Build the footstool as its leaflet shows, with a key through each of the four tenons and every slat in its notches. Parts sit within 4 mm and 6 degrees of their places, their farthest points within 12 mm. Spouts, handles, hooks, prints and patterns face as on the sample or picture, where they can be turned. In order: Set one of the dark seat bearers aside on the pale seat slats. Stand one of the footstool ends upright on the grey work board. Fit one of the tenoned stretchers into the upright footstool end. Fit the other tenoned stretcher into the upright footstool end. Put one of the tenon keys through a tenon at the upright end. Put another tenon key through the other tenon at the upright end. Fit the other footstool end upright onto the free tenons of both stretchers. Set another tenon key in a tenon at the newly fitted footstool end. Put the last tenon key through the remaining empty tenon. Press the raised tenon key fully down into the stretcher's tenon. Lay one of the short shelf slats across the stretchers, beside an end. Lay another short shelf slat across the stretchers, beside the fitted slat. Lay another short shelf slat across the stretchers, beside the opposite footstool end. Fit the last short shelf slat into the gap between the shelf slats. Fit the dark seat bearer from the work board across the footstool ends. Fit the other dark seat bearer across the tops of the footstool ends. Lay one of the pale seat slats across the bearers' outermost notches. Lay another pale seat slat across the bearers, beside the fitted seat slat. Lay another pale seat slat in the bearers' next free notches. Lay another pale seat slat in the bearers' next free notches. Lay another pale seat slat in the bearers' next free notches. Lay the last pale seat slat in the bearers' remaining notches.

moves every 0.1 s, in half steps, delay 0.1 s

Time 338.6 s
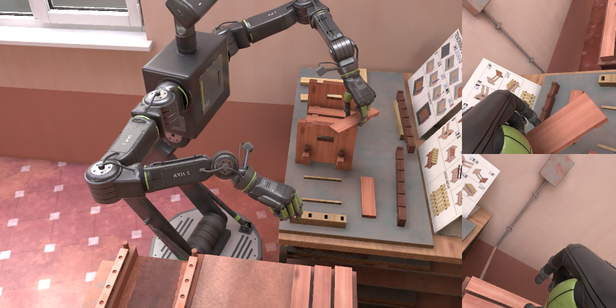C540 R529735463532594489589466468017t515525625i515569626m507544575r490540566l478539559e415703467 L590733565501600501445500584025t515481624i514427625m507455562r490458556l478459551e559681658

L479498548500536500500e490516548
L479498548500538500500e491516542
L479500548500538500500e491520539
L478500546501536501500
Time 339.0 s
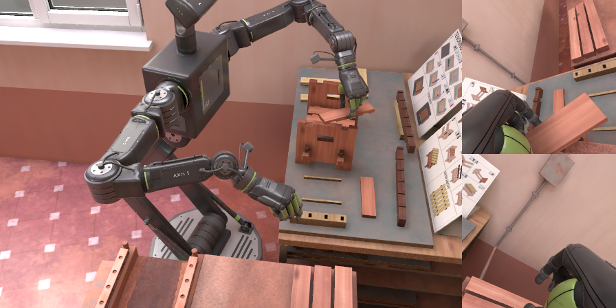C540 R528735463532594489589466468017t515525625i515569626m507544575r490540566l478539559e415702467 L586733575501600500471500596025t515481624i514427625m507455562r490458556l478459551e557685669

L478500546501536501500
L478500546500538500500
L479508548500536500500
L481514546500536500500
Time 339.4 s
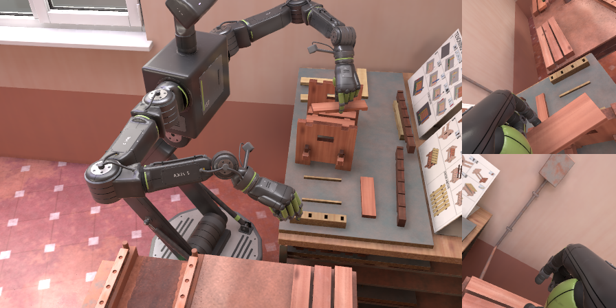C540 R528735463532594489589467468017t515525625i515569626m507544575r490540566l478539559e415702467 L581734585501600500498500600025t515481624i514427625m507455562r490458556l478459551e555690677

L482530542501534501500
L484550535501528501500
L487570527500520500500e495528513
L491588517499512501500e498532507
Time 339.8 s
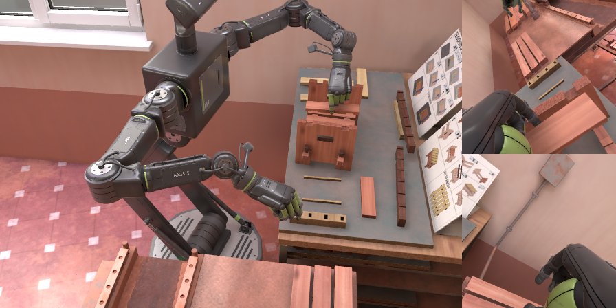C540 R529735463532594489589466468017t515525625i515569626m507544575r490540566l478539559e416702467 L578743593501600501521499598025t515481624i514427625m507455562r490458556l478459551e553695682

L494592511500508500500e501534501
L497588506500504500500e503530497
L497570503
L499546501
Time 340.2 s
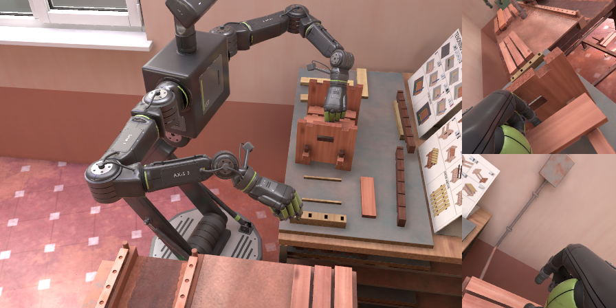C540 R529735463532594489589466468017t515525625i515569626m507544575r490540566l478539559e416702467 L577763595500600501526499597025t515481624i514427625m507455562r490458556l478459551e553702683

L499524501
hold
hold
hold
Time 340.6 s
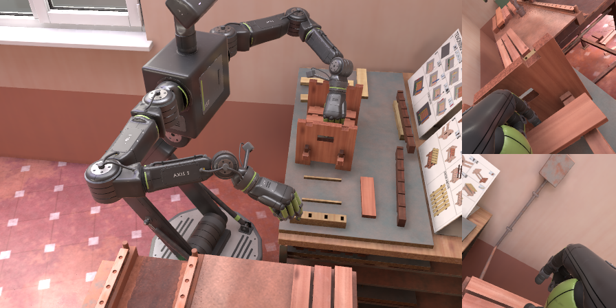C540 R528735463532594489589466468017t515525625i515569626m507544575r490540566l478539559e415702467 L577767595500600501526499597025t515481624i514427625m507455562r490458556l478459551e553705682

hold
L499500501
L499504501
L499508501500502500500t500486497r500499499
L499510501
L497512500
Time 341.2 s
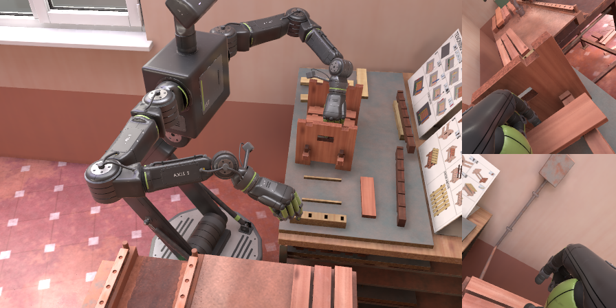C540 R528735463532594489589466468017t515525625i515569626m507544575r490540566l478539559e415702467 L577769595500600501526499596025t515481624i514427625m507455562r490458556l478459551e553706682

L499512501
L499510501
L499508501
L499506501
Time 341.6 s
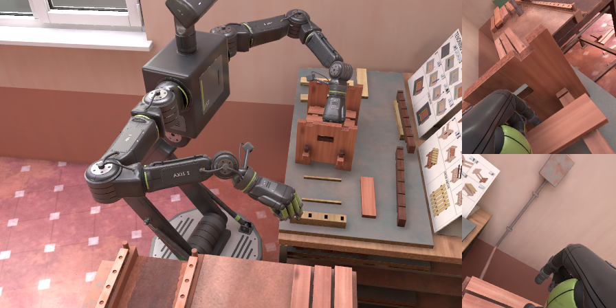C540 R529735463532594489589466468017t515525625i515569626m507544575r490540566l478539559e415702467 L577772594500600501527499596025t514481624i514427625m507455562r490457556l478458551e553707681

hold
L499500501
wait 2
Lt501490498i502510498
Lt500497500i500504500
Lt500501500i500499500
Lt500503500i500497500
Lt500505500i500495500
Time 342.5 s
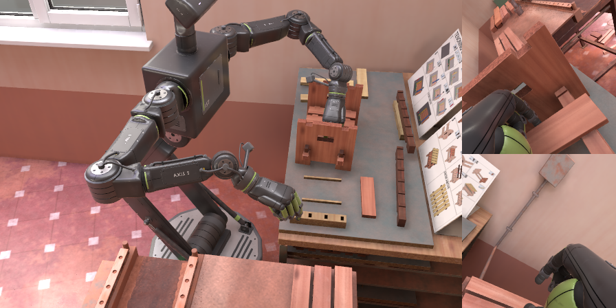C540 R528735463532594489589466468017t515525625i515569626m507544575r490540566l478539559e416702467 L577773594500600501527499596027t514482624i514426626m507455562r490457556l478458551e553707681

Lt500505500i500493500m500501505r500502504l500500503
Lt501502500i500496500m500501506r500501504l500501503
Lm500500507r500502507l501502506
Lm500500506l500501503
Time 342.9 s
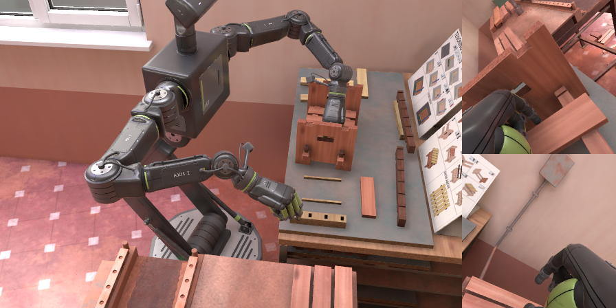C540 R529735463532594489589467468017t515525625i515569626m507544575r490540566l478539559e416702467 L577773594500600501527499596034t514487624i515420625m507456567r490459559l478459553e553707681

L501496504496500501500m500500505r500499503l500500503
L501494507491500503500r500500502l500500502
L503492511487500504500r500500502
L503488514483500502500m500500501
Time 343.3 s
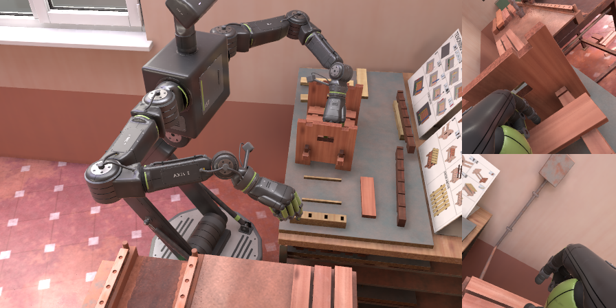C540 R529735463532594489589466468017t515525625i515569626m507544575r490540566l478539559e416702467 L577772595499600498527502596034t515487624i515420625m507456573r490459564l478460558e553708682

L503488514482500504500r500500501l501500501
L503488514482500504500
L503492511486500505500
L501494507491500503500l500501501
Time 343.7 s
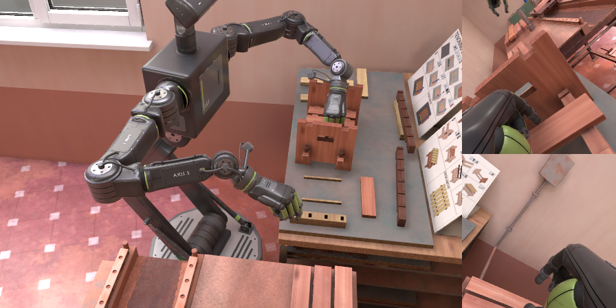C540 R528735463532594489589466468017t515525625i515569626m507544575r490540566l478539559e415702467 L578770597496599485526515595034t515487624i515420625m507456574r490459566l479460559e549710687

L498496504496500501500
hold
hold
hold
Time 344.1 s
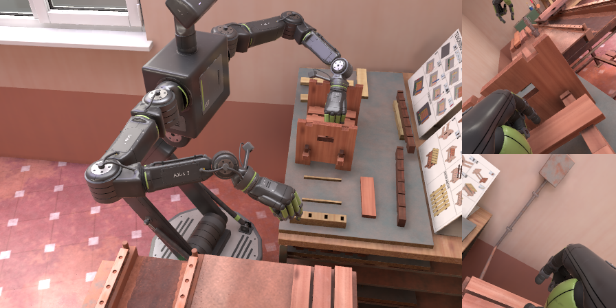C540 R529735463532594489589466468017t515525625i515569626m507544575r490540566l478539559e416702467 L578770598495598481526520594034t515487624i515420625m507456574r490459566l478461560e548711689

hold
hold
L500500500
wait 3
Lt500488500i500512500
hold
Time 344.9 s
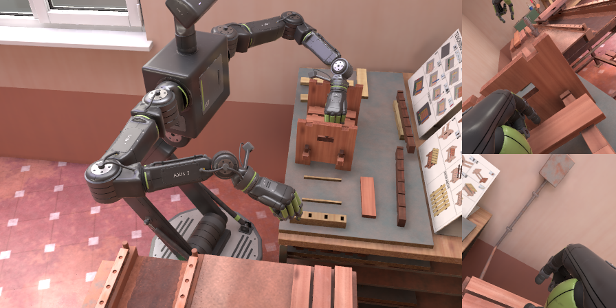C540 R529735463532594489589466468017t515525625i515569626m507544575r490540566l478539559e416702467 L578770598495598481526520594033t515486624i515420625m507456574r490459566l478461560e549711688

Lt500489500i500508500
Lt500497500i500505500
Lt500498500
Li501505499l501500499
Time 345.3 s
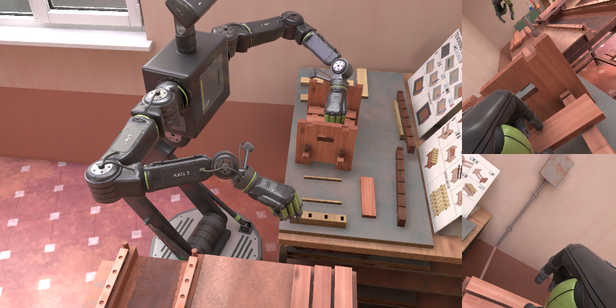C540 R529735463532594489589466468017t515525625i515569626m507544575r490540566l478539559e416702467 L578770598495598481526520594015t515475624i515432626m507456574r490459566l478461560e549711688

L497498500t501493499i502509498m500500498r500500498l501499498
Lt500499500i500499500m499500500r500501500l500499500
Li499497501r500500501l500500501
L499500501m500500501r500500501
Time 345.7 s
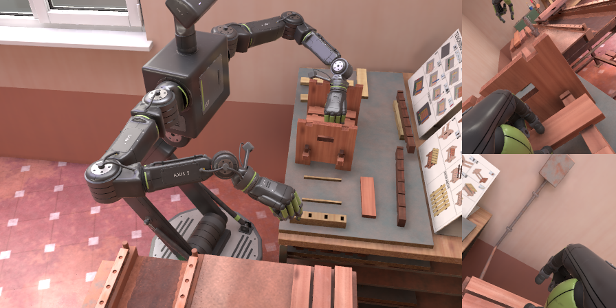C540 R529735463532594489589466468017t515525625i515569626m507544575r490540566l478539559e416702467 L578770597495598481526520594010t515471624i516436625m506456573r490460565l479461559e549711688

L499502501
L499504499
L497504494
L495504491
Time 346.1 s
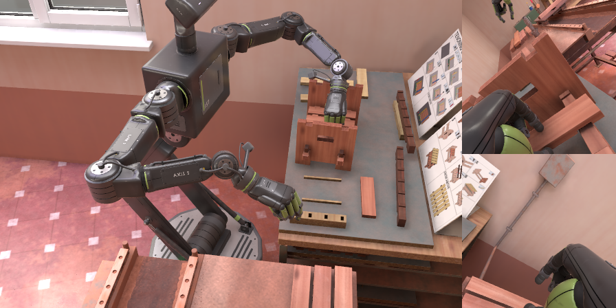C540 R528735463532594489589466468017t515525625i515569626m507544575r490540566l478539559e416702467 L578771597495598481526520594013t515473624i515434626m506456574r490460566l479461560e549712688

L495502489
L495500486e509494489
L493500484t500499500
L493500484
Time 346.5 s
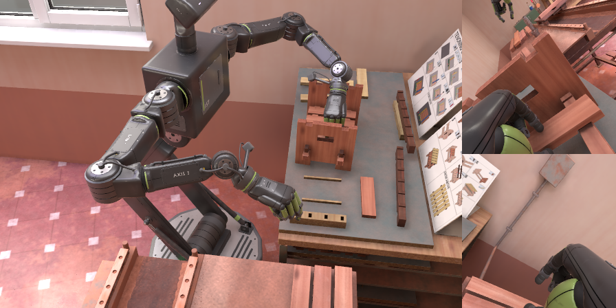C540 R529735463532594489589467468017t515525625i515569626m507544575r490540566l478539559e416702467 L577771594495598481526520594014t515474624i515434626m506456574r490460566l479461560e550712687

L495500486t500498500
L495500486
L493500487i500499499
L496500490t501498499
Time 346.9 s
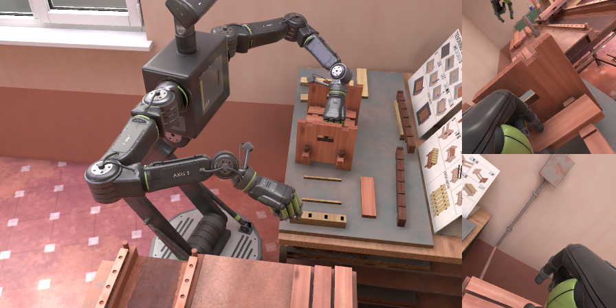C540 R529735463532594489589466468017t515525625i515569626m507544575r490540566l478539559e416702467 L576771591495598481526520594013t515474625i515434626m506456574r490460566l479461560e551712685

L497500494
Li500500501
Lt500497500
hold
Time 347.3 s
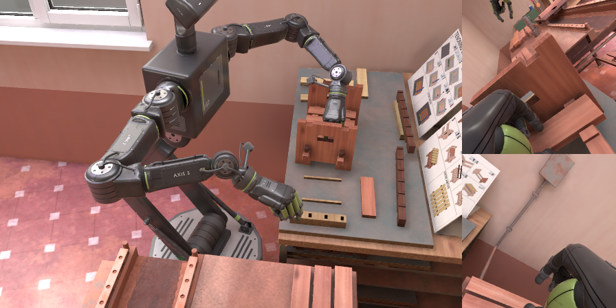C540 R529735463532594489589466468017t515525625i515569626m507544575r490540566l478539559e416702467 L576771590495598481526520594014t515474624i515434625m506456574r490460566l479461560e552712684

Lt500495499i500502499
L499498501t500497499i500501499
L498496504t500504500i500493500
L501490510t500513500i500485501
L504482518t500515500i500484500
L505472523
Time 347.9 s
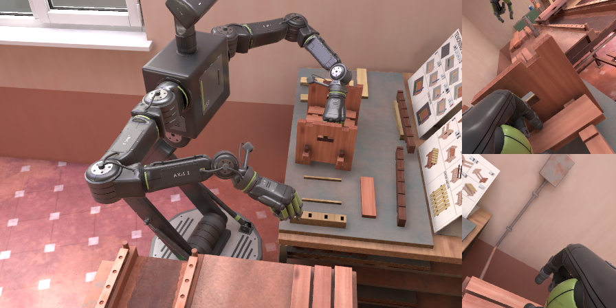C540 R529735463532594489589467468017t515525625i515569626m507544575r490540566l478539559e416702467 L576771590495598481526520594022t515479625i515427625m506456574r490460566l479461560e551711684

L505462526
L505446523
L504428516500498500500
L504416504500494500500e496466510
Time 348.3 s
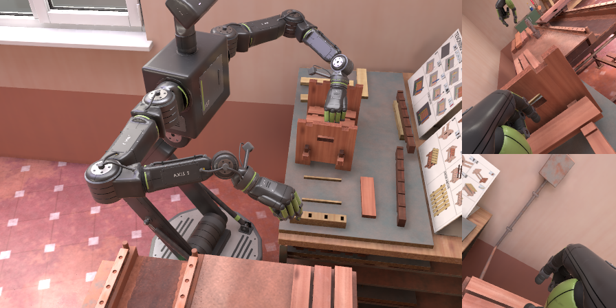C540 R528735463532594489589466468017t515525625i515569626m507544575r490540566l478539559e415702467 L577763595495598481526520594037t515489624i515417625m506456574r490460566l479461560e549709688

L504410493501490499500e501464501
L508414479503482500500e504464493
L512430469503476500500
L514450462504470499500
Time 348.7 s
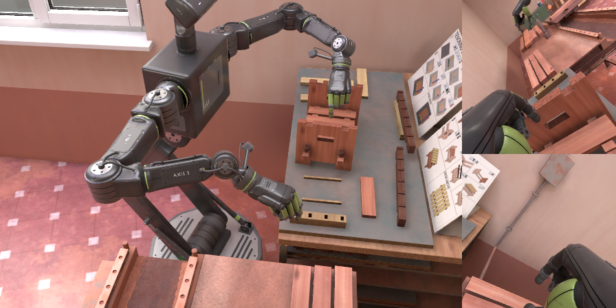C540 R528735463532594489589466468017t515525625i515569626m507544575r490540566l478539559e416702467 L579744594497598481518519596038t515489624i515417625m506456574r490460566l479461560e549701689

L515470458504466499500
L516480457504464499500
L518486455503464500500
L517490454503464500500
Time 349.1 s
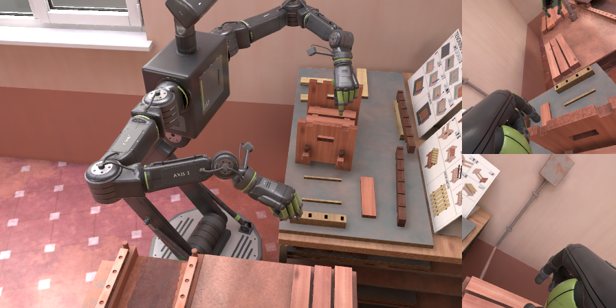C540 R529735463532594489589467468017t515525625i515569626m507544575r490540566l478539559e416702467 L583737585502599484494516599038t515489624i515417625m506456574r490460566l479461560e552696684

L516492457504464502500e516464459
L516490457504464502500
L518490455503464500500
L516494457503464500500
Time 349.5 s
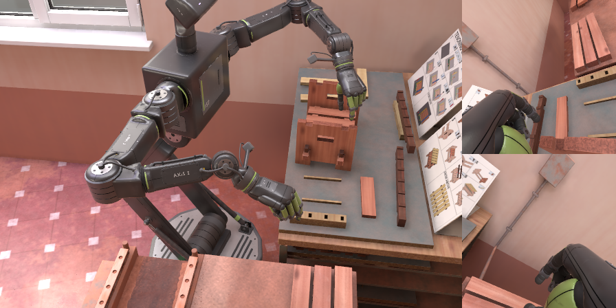C540 R529735463532594489589466468017t515525625i515569626m507544575r490540566l478539559e416702467 L587735574504599488468513594038t515489624i515417625m506456574r490460566l479461560e555688675

L518496458504464502500
L519504457504462502500
L518514455503462503500e513480432
L516528457501464501500
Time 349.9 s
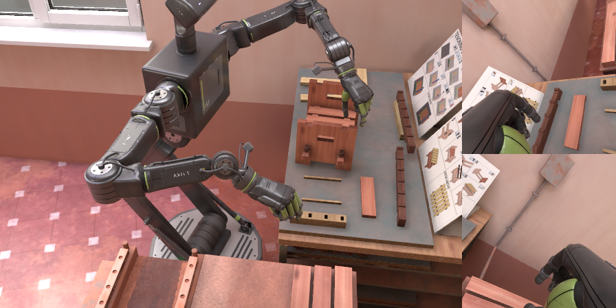C540 R528735463532594489589466468017t515525625i515569626m507544575r490540566l478539559e415702467 L592735565506600493444509582038t515489624i515417625m506456574r490460566l479461560e559683663

L518544458501464501500
L518564458503464503500
L519576457503464503500
L518584455501464501500e508540412
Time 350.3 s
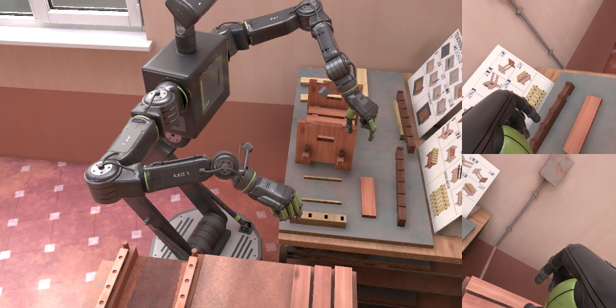C540 R528735463532594489589466468017t515525625i515569626m507544575r490540566l478539559e415702467 L596744555506600497423506564038t515489624i515417625m506456574r490460566l479461560e561684647

L518588458501464501500e502544412
L518590458500464503500e496552409
L518592458501464504500
L516588459501466504500
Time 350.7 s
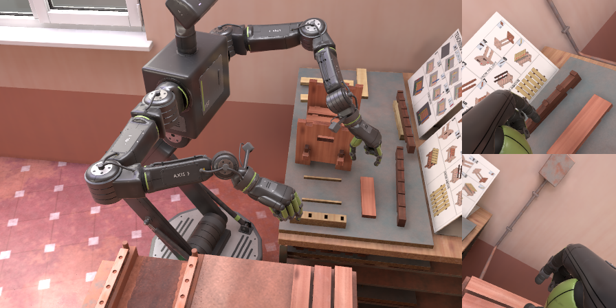C540 R528735463532594489589466468017t515525625i515569626m507544575r490540566l478539559e415702467 L600764545504600499409504541038t515489624i515417625m506456574r490460566l479461560e562694628

L515580464500470503500
L512560472499476501500
L507540482500482500500
L504520493500490500500
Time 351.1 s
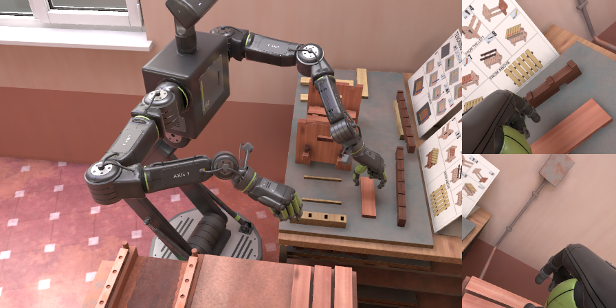C540 R528735462532594489589467468017t515525625i515569626m507544575r490540566l478539559e415702467 L604781536501600501402501520038t515489624i515417625m506456574r490460566l479461560e557708611

L500506500
hold
hold
hold
hold
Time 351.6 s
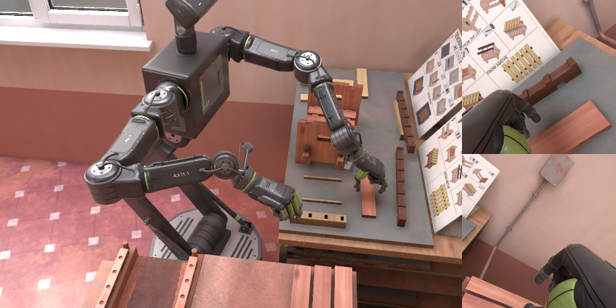C540 R528735463532594489589466468017t515525625i515569626m507544575r490540566l478539559e415702467 L604784535501600501401501515038t515489624i515417625m506456574r490460566l479461560e556710608

hold
L500496503
hold
L500496503
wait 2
L498502504
L497508503
L497516503
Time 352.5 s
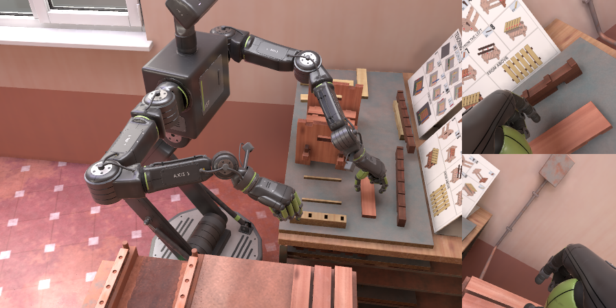C540 R528735463532594489589466468017t515525625i515569626m507544575r490540566l478539559e415702467 L604784535501600501401501515038t515489624i515417625m506456574r490460566l479461560e556710608

L497520503
L497522506
L498518504e495508491
L500512503
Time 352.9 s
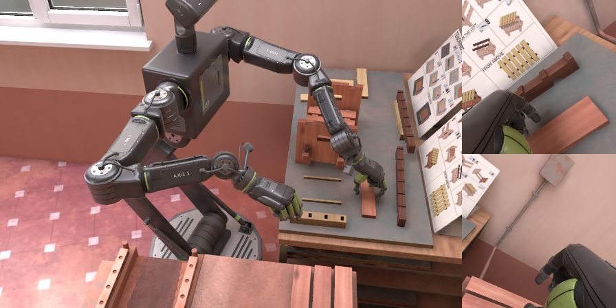C540 R528735463532594489589466468017t515525625i515569626m507544575r490540566l478539559e415702467 L604789535501600501401501515038t515489624i515417625m506456574r490460566l479461560e555713608

L499506501
hold
hold
hold
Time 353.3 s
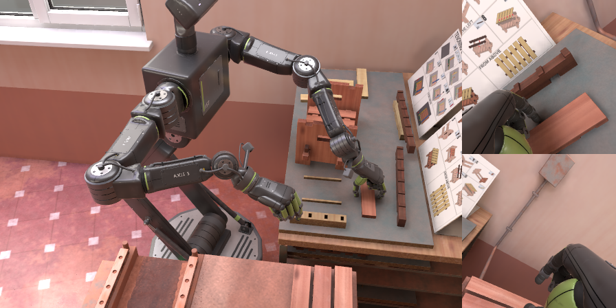C540 R528735463532594489589466468017t515525625i515569626m507544575r490540566l478539559e415703467 L604791535501600501401501515038t515489624i515417625m506456574r490460566l479461560e555714607

Lt500494500i500506500
hold
Lt500494500i500505500
Lt500496500i500504500
Lt500497500i500504500
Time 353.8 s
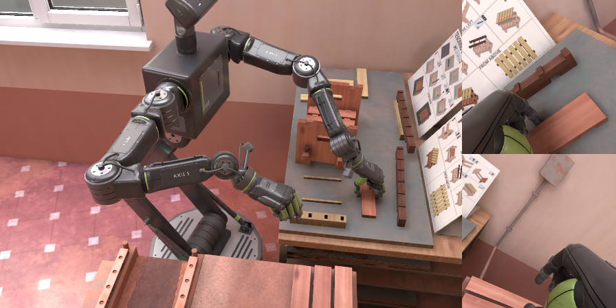C540 R528735463532594489589466468017t515525625i515569626m507544575r490540566l478539559e415703467 L604791535501600501401501515028t515483624i515423625m506456574r490460566l479461560e555714607

Lt500497500i500504500
Lt500499500i500500501
Lt500495499i500504499m500500499r500500499l500500499
Lt501490498i501510498m500500497r500500497l501500497
Lt501488498i501512498
Lm500500497r500500497l501500497
